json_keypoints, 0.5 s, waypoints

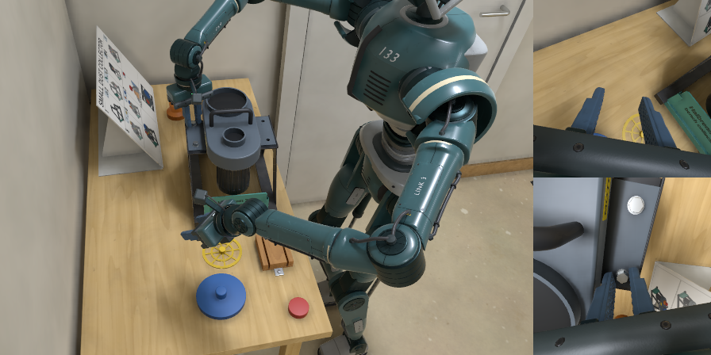R 510 -188 224, -4 0 -100, 94 34 -4, 19. L 550 153 186, 51 -51 -69, -71 -71 0, 45. Base. Camera 598 860 1084, -20 -67 -72, -97 22 6
{"right": {"points": [515.3, -187.9, 343.8, 491.9, -194.6, 224.7, 528.6, -181.2, 223.1]}, "left": {"points": [488.7, 214.1, 269.2, 527.0, 129.9, 186.2, 572.8, 175.7, 186.0]}, "base": [0.0, 0.0, 0.000]}

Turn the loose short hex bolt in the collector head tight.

{"right": {"points": [515.3, -188.3, 344.4, 507.3, -207.5, 224.6, 513.3, -168.9, 224.4]}, "left": {"points": [489.0, 214.2, 269.7, 527.3, 130.0, 186.7, 573.1, 175.9, 186.5]}, "base": [0.0, 0.1, 0.000]}
